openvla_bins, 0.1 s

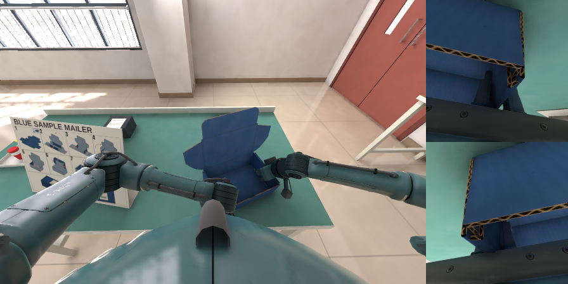R 206 129 626, -20 28 94, -92 28 -28, 9. L -10 188 554, -18 26 95, -93 28 -25, 18. Base. Head 0 46. Camera 566, 0 -70 -72

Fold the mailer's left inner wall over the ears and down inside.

128 128 128 128 128 128 10 128 128 128 128 128 128 18 128 128 128 128 128
